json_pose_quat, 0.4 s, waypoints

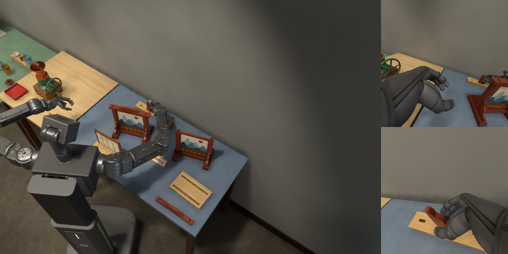R 694 -272 860, 24 74 -62, 84 -48 -24, 32, tips 13 17 105, 20 62 105, 6 61 105, -9 34 55, -18 33 50. L 483 150 1062, 4 -77 -64, -99 -9 4, 29, tips 13 -19 104, 20 -60 105, 5 -60 105, -8 -34 55, -18 -33 50. Base. Camera -660 -591 2523, 59 2 -81, 8 -100 4
{"right": {"position": [0.694, -0.272, 0.860], "rotation": [0.307, -0.804, -0.408, -0.306], "gripper": 0.032, "thumb": [0.013, 0.017, 0.105], "index": [0.020, 0.062, 0.105], "middle": [0.006, 0.061, 0.105], "ring": [-0.009, 0.034, 0.055], "little": [-0.018, 0.033, 0.050]}, "left": {"position": [0.483, 0.150, 1.062], "rotation": [0.300, 0.676, -0.602, 0.300], "gripper": 0.029, "thumb": [0.013, -0.019, 0.104], "index": [0.020, -0.060, 0.105], "middle": [0.005, -0.060, 0.105], "ring": [-0.008, -0.034, 0.055], "little": [-0.018, -0.033, 0.050]}, "base": [0.000, 0.000, 0.000]}

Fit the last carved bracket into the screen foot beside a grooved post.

{"right": {"position": [0.694, -0.272, 0.859], "rotation": [0.306, -0.804, -0.407, -0.306], "gripper": 0.023, "thumb": [0.013, 0.022, 0.105], "index": [0.020, 0.057, 0.105], "middle": [0.006, 0.056, 0.105], "little": [-0.018, 0.033, 0.049]}, "left": {"rotation": [0.299, 0.676, -0.603, 0.300]}}
